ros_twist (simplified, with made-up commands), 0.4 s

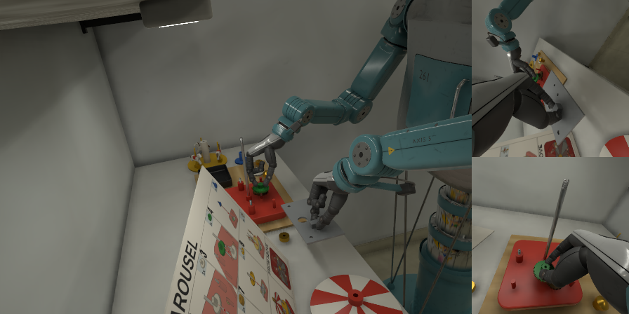R 545 -78 883, 15 44 -88, 95 -31 0, 4, tips 15 33 123, 16 60 125, 6 44 67. L 457 143 902, 37 5 -93, -12 99 0, 3, tips 16 -34 124, 16 -58 125, 6 -45 63. Base. Camera 624 678 1338, -3 -90 -44, -99 9 -13

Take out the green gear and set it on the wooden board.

right_twist: {linear: {x: 0.026, y: -0.121, z: 0.074}, angular: {x: 0.00, y: 0.00, z: -0.03}}
right_gripper: {position: 0.001}
right_thumb: {thumb_x: 0.000, thumb_y: 0.000, thumb_z: 0.000}
right_index: {index_x: 0.000, index_y: 0.000, index_z: 0.000}
right_middle: {middle_x: 0.000, middle_y: 0.000, middle_z: 0.000}
left_twist: {linear: {x: 0.000, y: 0.000, z: 0.000}, angular: {x: 0.00, y: 0.00, z: 0.00}}
left_gripper: {position: 0.000}
left_thumb: {thumb_x: 0.000, thumb_y: 0.000, thumb_z: 0.000}
left_index: {index_x: 0.000, index_y: 0.000, index_z: 0.000}
left_middle: {middle_x: 0.000, middle_y: 0.000, middle_z: 0.000}
cmd_vel: {linear: {x: 0.000, y: 0.000}, angular: {z: 0.000}}
